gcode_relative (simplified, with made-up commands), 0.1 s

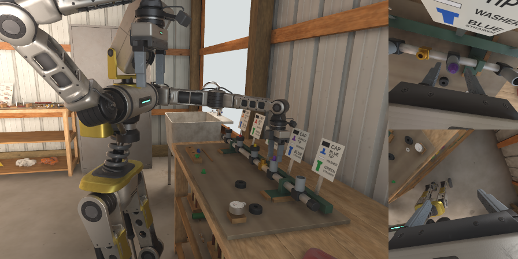R 256 -312 467, 0 0 -100, 0 -100 0, 110. L 610 172 146, 0 0 -100, 42 -91 0, 57. Base. Camera 482 -897 499, -19 95 -23, 98 21 2

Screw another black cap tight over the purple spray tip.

T2 G91 G1 X-0.3 Y-0.2 Z5.9
